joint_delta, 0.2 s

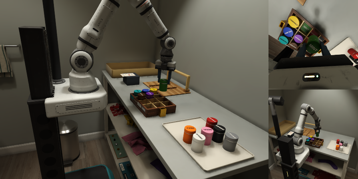R joints 9 24 116 -1 40 -54, 518 -74 170, 0 -1 -100, 71 -70 0, 48. Torso joints 591. Base. Camera -27 -955 497, 35 87 -36, 93 -36 4

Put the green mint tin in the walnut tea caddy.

R445506513505481551495
